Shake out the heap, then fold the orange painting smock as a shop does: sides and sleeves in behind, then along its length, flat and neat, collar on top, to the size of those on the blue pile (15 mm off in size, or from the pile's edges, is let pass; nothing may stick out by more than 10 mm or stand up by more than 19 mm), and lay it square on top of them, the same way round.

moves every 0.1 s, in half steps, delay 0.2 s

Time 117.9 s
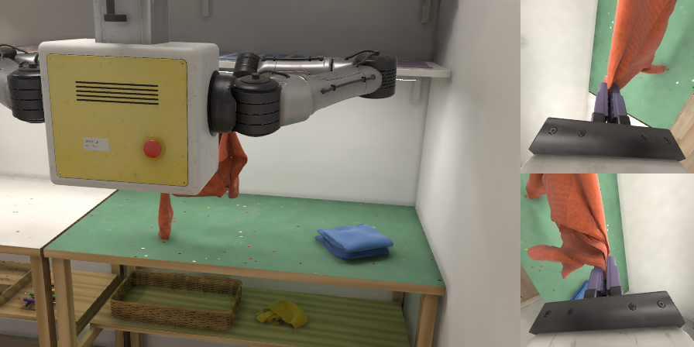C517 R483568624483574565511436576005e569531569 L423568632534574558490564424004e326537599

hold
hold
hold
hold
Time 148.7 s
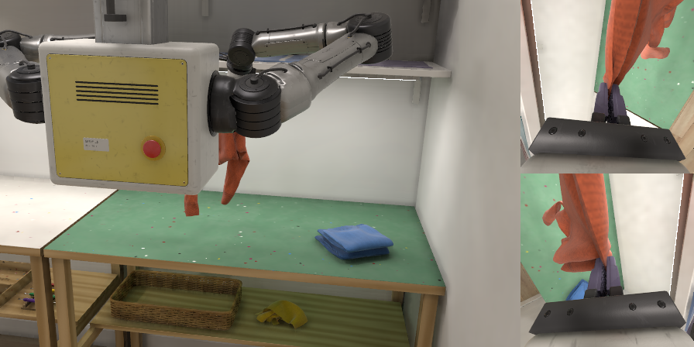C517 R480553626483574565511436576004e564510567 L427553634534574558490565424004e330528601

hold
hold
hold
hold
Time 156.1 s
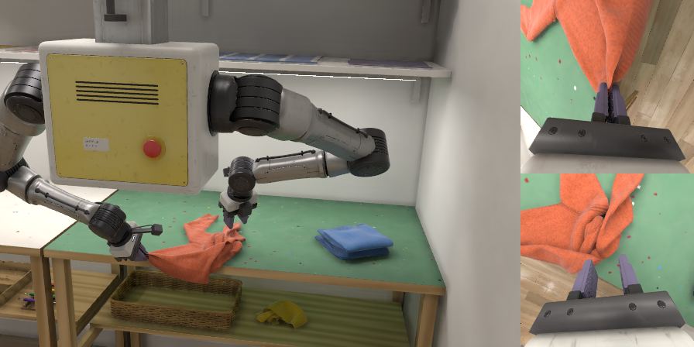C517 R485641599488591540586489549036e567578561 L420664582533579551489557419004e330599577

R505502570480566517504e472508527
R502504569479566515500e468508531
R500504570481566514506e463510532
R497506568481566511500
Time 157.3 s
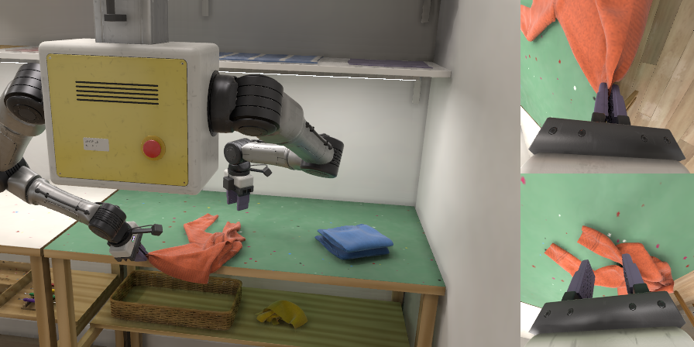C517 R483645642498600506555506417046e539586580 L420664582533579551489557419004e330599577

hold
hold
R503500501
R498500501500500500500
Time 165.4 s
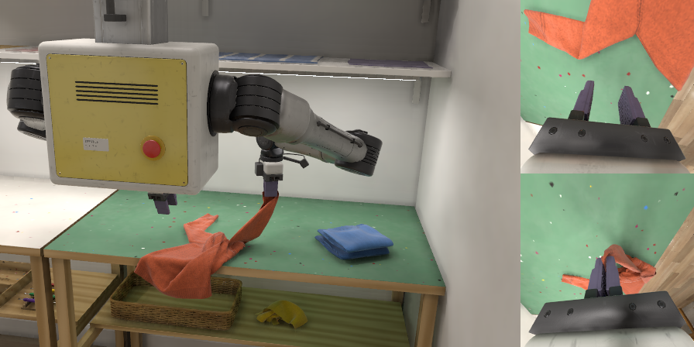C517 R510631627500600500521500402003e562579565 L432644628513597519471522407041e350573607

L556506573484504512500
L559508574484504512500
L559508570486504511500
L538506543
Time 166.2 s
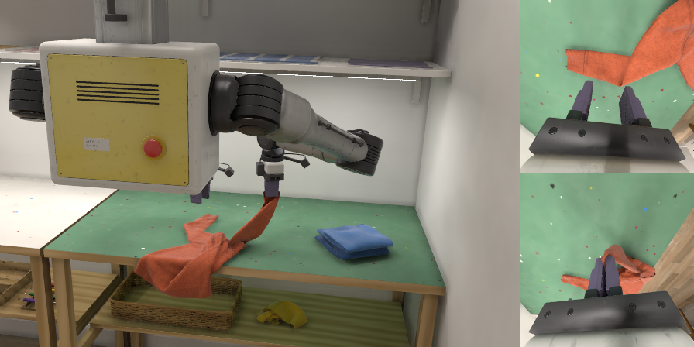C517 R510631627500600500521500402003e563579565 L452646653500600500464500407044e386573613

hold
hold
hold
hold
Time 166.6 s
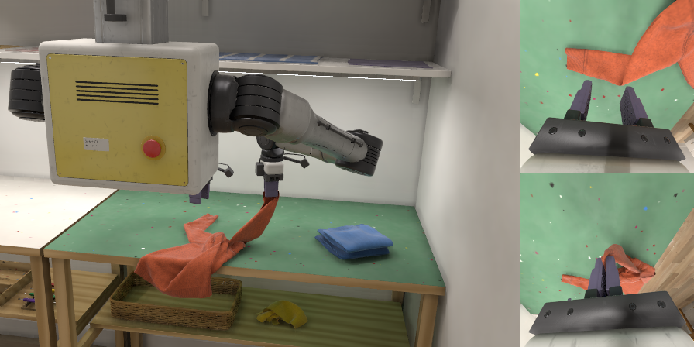C517 R510631627500600500521500402003e563579565 L452646653500600500464500407047e386573613

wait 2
Re504500502 L500498500e495500503
R500498500e505504504 Le493504504
Re505510504 Le491508505
Re504514502 Le491510505
Re504518502 Le491514505
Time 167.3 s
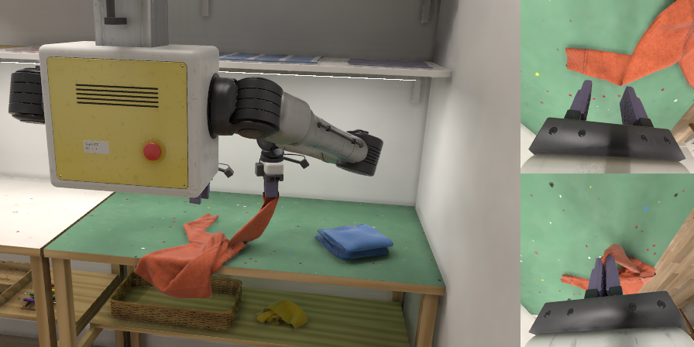C517 R510631627500600500521500402003e563580566 L452646653500600500464500407047e385573613

Re504518502 Le490516506
Re505520504 L500498500e490516506
Re505524504 Le490518506
Re503526505 Le490520506
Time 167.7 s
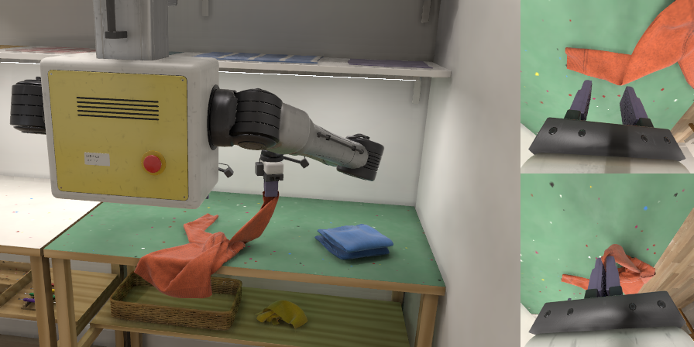C517 R510631627500600500521500402003e564584566 L452646653500600500464500407047e383577615

Re503526505 Le491520505
Re503524505 Le491518505
Re503524505 Le491518505
Re501524506 Le493520504
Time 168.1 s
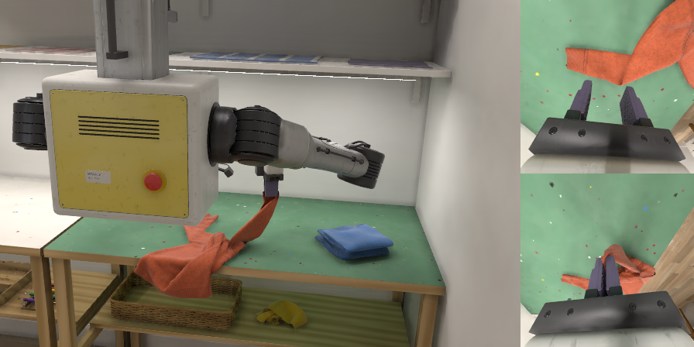C517 R510631627500600500521500402003e565590567 L452646653500600500464500407047e381581616

Re501522506 L500500500e493520504
Re501522506 Le495520503
Re501524506 Le495520503
Re501522506 Le495518503
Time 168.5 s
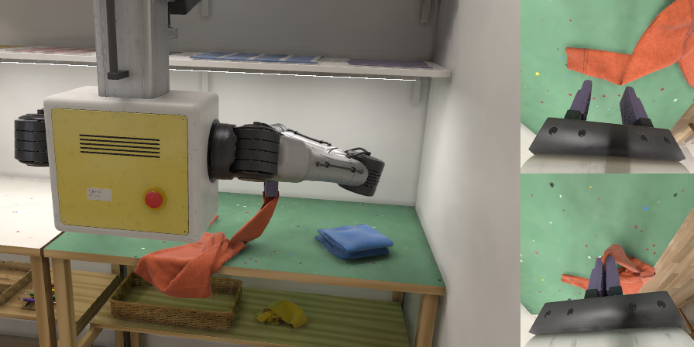C517 R510631627500600500521500402003e566595568 L452646653500600500464500407047e380585617

R500502500e500520504 Le497516502
Re500516504 L500500500e498512501
Le498510501
Re499510503 Le498510501
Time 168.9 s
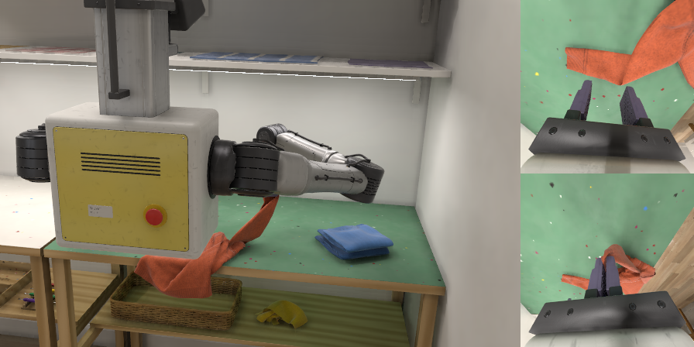C517 R510631627500600500521500402003e566598569 L452646653500600500464500407047e379588617

hold
L500502500
hold
hold
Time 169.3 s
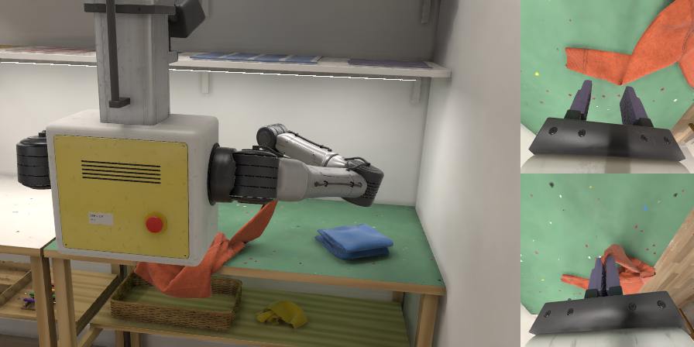C517 R510631627500600500521500402003e566600570 L452646653500600500464500407047e379590617

L507516512500502500500
L514528527
L519534531500504500500
L519532531500504500500
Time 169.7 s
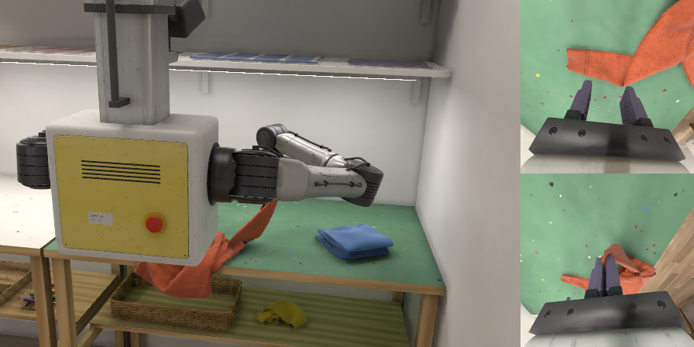C517 R510631627500600500521500402003e566600570 L452648655500600500464500407047e380590617

L517532532500504500500
L515532533502504499500
L517534532502504499500
L517534532500504500500
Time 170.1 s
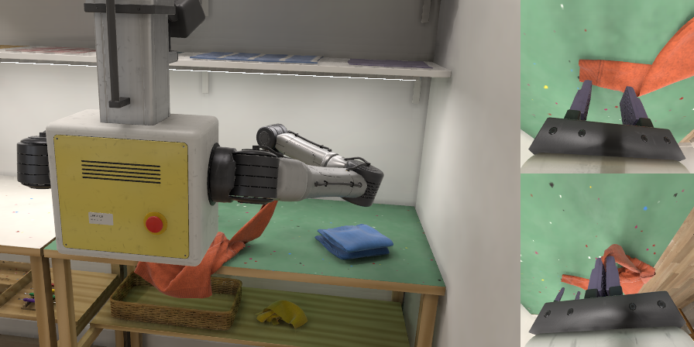C517 R510631627500600500521500402003e566600570 L456655662500600499461499408047e389594616

L519532531500504500500
L518532529
L511528519503502501500
L504526507
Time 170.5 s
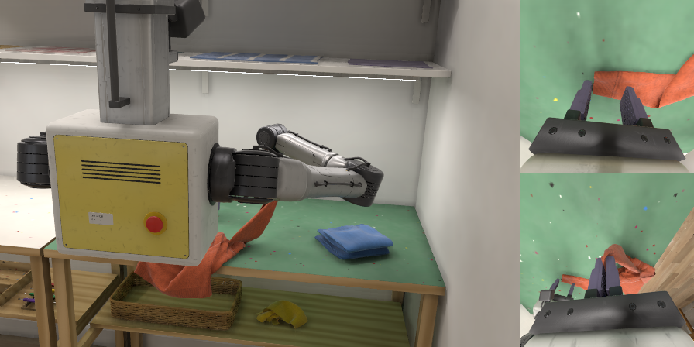C517 R510631627500600500521500402003e566600570 L460662669500600499458500409047e403599613

L498522501
L498520501500500500500
L498512501
hold
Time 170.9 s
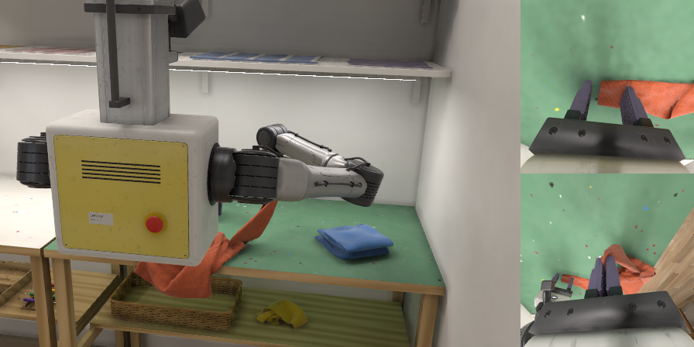C517 R510631627500600500521500402003e566600570 L460667670500600500458500409047e407602612

hold
L500504500500500500492
hold
hold
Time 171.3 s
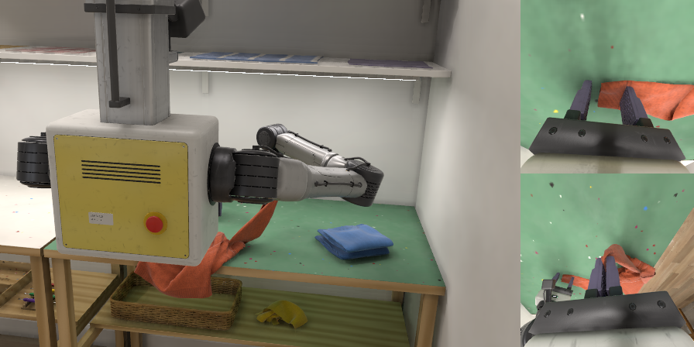C517 R510631627500600500521500402003e566600570 L460667670500600500458500409047e407602611

hold
hold
L501504502502500499492
hold
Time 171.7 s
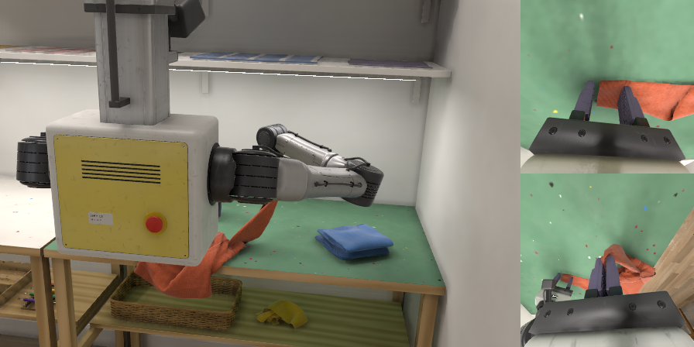C517 R510631627500600500521500402003e566600570 L460667670500600499458499409039e407602611

hold
R501500502
L500504500502500499490
L500504500502500499490
hold
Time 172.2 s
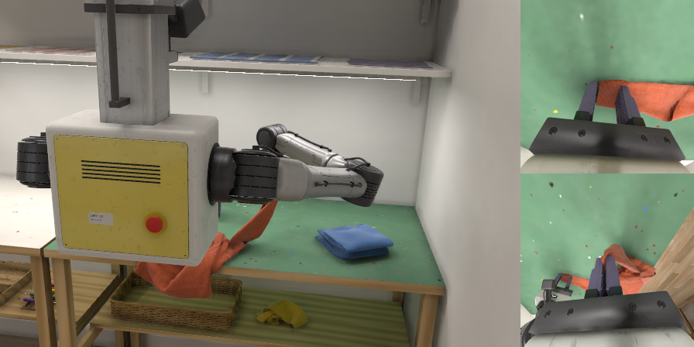C517 R510631627500600500521500402003e566600570 L460667670500600499458499409027e407602612

L501504502500500500503
L501504502500500500494
L500504500502500499490
L500504500502500499490
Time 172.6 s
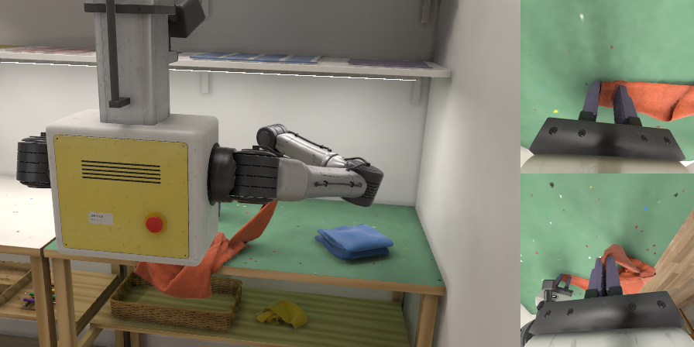C517 R510631627500600500521500402003e566600570 L461667670500600500457500409025e407602611

L500504500500498500490
hold
hold
L500504500502500499494
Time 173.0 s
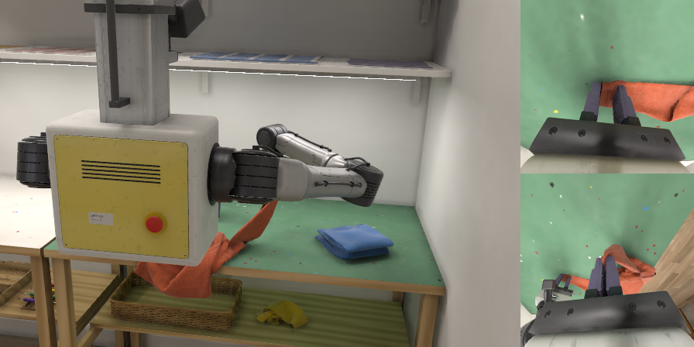C517 R510631627500600500521500402003e566600570 L460667670500600499458499409016e407602611

hold
hold
hold
L500504500500500500495
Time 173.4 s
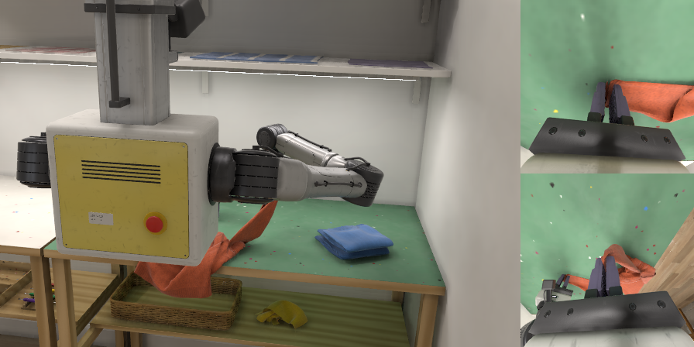C517 R510631627500600500521500402003e566600570 L461667670500600500458500409011e407602612

hold
hold
hold
hold
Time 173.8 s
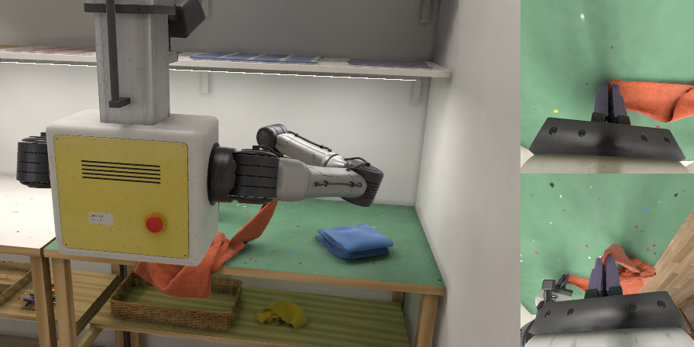C517 R510631627500600500521500402003e566600570 L461667670500600500458500409004e407602612

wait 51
R500494500504492502500 L495480489497488495500
R498486501510484505500 L489456478495476491500
R497482502513482506500 L481440476493470488500e415468521
R498482504511482507500 L477438474493468488500
R499480503510480505500 L473436472493468488500
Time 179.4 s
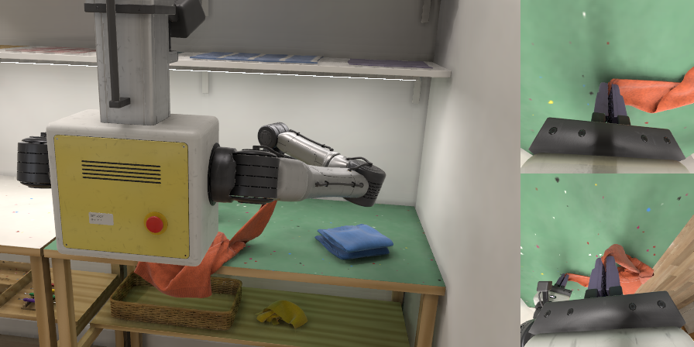C517 R510629627498600505528505404003e567600569 L459662667504600498468499405004e400601614

R499478503512480504500 L471436471492468486500
R501476502513482506500 L462436469490470487500
R501476502513482506500 L456432466490470487500
R501474502512482504500 L448428464490470487500
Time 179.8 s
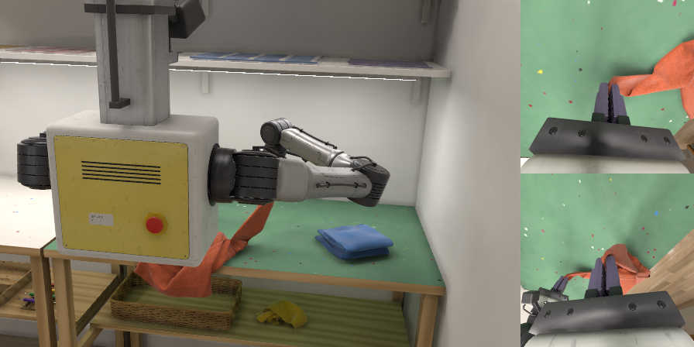C517 R509624628492599514542516410003e569599566 L452647660516599494493495400004e378594617

R500474500510480505500 L437428461490468487500e396470486
R503472498511480507500 L425426461491468489500
R506472499513482506500 L421426462493470488500
R508470498512482504500 L418426461492470486500
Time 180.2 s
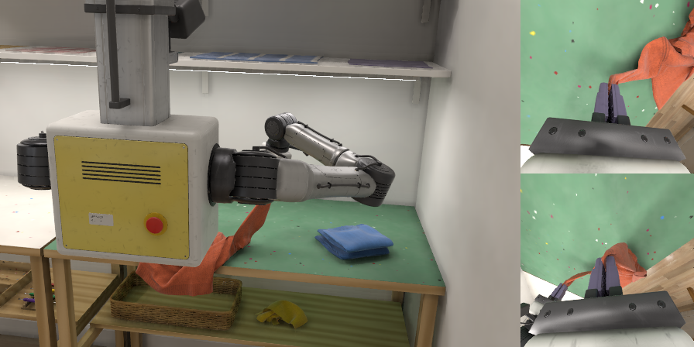C517 R510619628486597519551524418003e571598564 L442634654525597493512490401004e363590615

R508470498512482504500 L415428465490470487500
R508468498511480507500 L415428467490470487500
R510468497511480507500 L417432471490470487500
R513466494513482506500 L421434478491468489500e421474450
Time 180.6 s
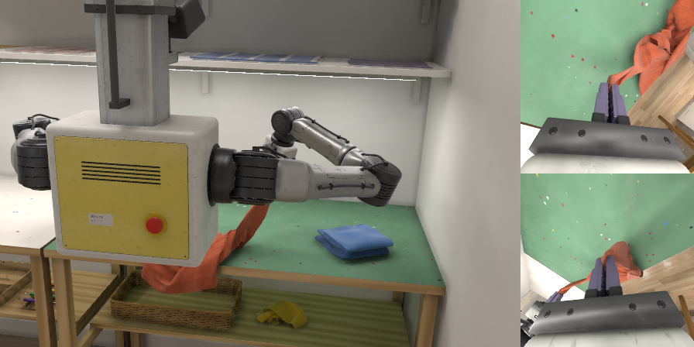C517 R511613627479594526561533428003e574596561 L424619646535594495532483407004e341585608

R513466494512482504500 L427438484491468489500e430476451
R515464493512482504500 L432442488493470488500e439480453
R515462493510482505500 L437448492492470486500e445488452
R516460492511480507500 L440448494492470486500e450484453
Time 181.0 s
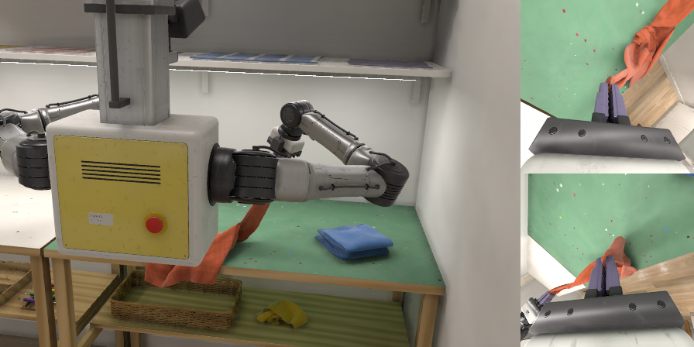C517 R514604626471590531569542441003e578594555 L407604642545590499552473419004e321580596

R516460492513480506500 L441450496491470489500e458486458
R518460491513482506500 L443452495491470489500
R520458490512482504500 L444454496493470488500
R520458490510482505500 L445456498493470488500
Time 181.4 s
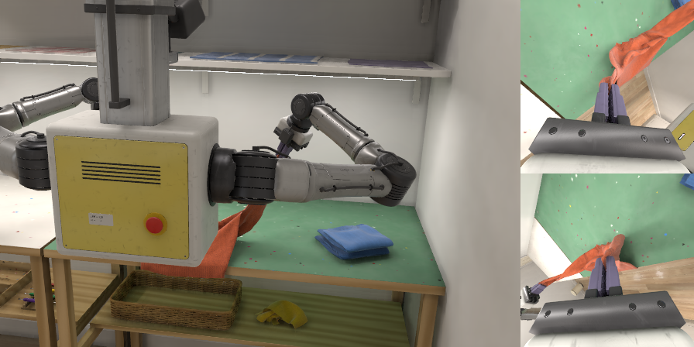C517 R517597625463587534574549454003e580592552 L395595641551586504564465432004e314578588

R521456492511482507500 L444458501493470488500
R523456491513480506500 L445460503493470488500
R523454488512480504500 L447462502493470488500
R525452487512482504500 L449464505493470488500
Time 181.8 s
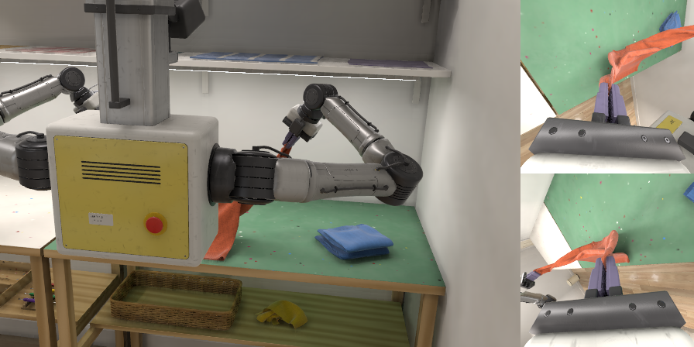C517 R522587622454581536577557470003e583590547 L382584640558581513575454452004e305576577

R523454488510482505500 L453468507493472488500
R514470492508488505500 L470480504496482493500
hold
L500500500500500500500
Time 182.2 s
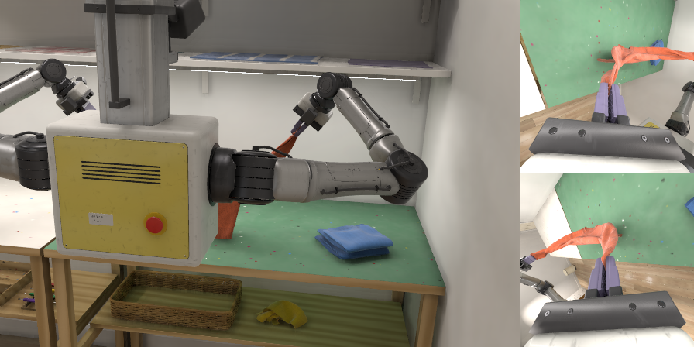C517 R526578620447577535578561483003e584588544 L373578641561577520578446468004e301575572

hold
hold
hold
hold
